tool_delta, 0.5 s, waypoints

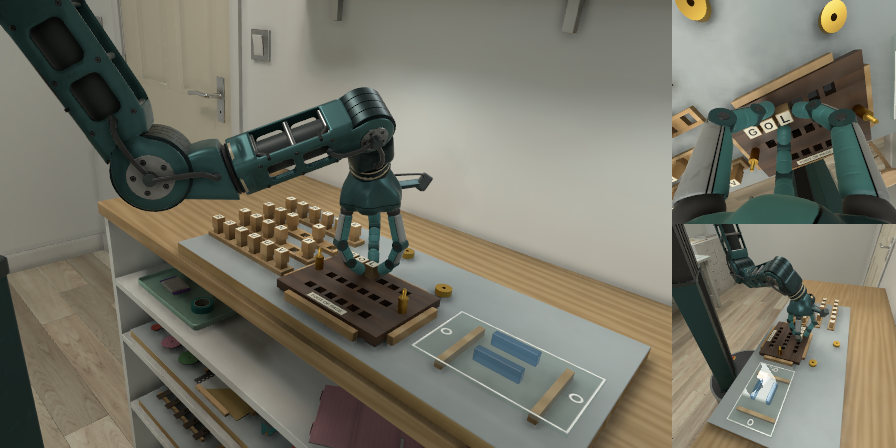R 78 338 682, 10 99 -4, -16 -2 -99, 25, tips 0 -22 153, 18 10 152, -18 10 152. Base. Camera 402, 2 37 93, 100 -6 0

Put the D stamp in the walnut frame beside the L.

R500498487500500500503t500500499i501501500m499501500 B500500500
